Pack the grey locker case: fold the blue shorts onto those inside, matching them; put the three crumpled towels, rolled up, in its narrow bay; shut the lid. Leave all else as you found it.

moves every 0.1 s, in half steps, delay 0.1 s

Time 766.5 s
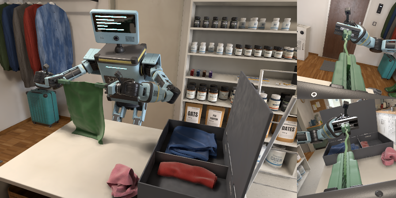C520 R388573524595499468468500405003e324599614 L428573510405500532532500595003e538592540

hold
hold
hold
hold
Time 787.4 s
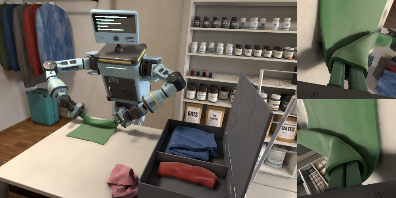C520 R399653559579559484443581517003e316574615 L444650543427559534445419521008e545571539

L524488490
L522488491
L520488491
L522488489
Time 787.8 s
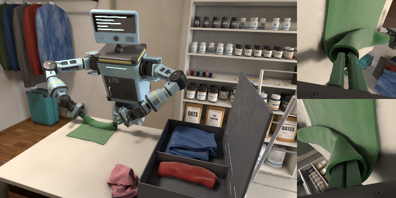C520 R399653559579559484443580517003e316574616 L449648541427559534445419521008e549569541

L520490491
L516492492
L509494495
hold
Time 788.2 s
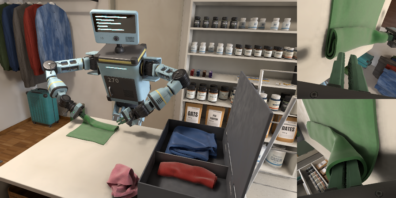C520 R399653559579559484443580517003e316574616 L454646539427559534445419521008e552567543

L500500500
hold
L498500501498502501500
L494498502490506501500
L489494506484510501504
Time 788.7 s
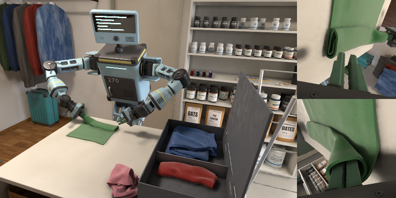C520 R399653559579559484443580517003e316574616 L454645539427559534445419521008e553567543

L487492506481512500500
L487494504479514501503
L489494504479514501500
L489494504479512501500
